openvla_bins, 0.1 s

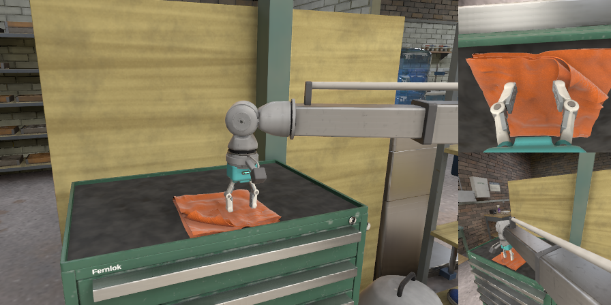R 27 118 763, -1 97 26, -93 9 -35, 44. Camera 1306, 0 -97 -25

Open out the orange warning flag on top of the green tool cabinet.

125 127 130 128 128 128 160
